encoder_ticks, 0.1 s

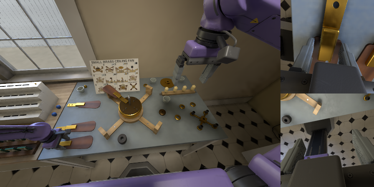R joints 150 51 71 107 6 -137 108, 372 -203 461, 0 0 -100, 0 -100 0, 94. L joints 152 46 -27 120 -56 -27 110, 329 457 22, -1 0 -100, 100 2 -1, 51. Torso joints 761. Base. Camera 129 -6 675, 66 -6 -75, -9 -100 0
3754,2625,2860,3260,2111,489,3279,94,3772,2567,1743,3413,1416,1743,3298,51,761,0,0,2048

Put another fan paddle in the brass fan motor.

3754,2625,2860,3260,2111,489,3279,94,3765,2568,1746,3410,1414,1746,3299,11,761,0,0,2048
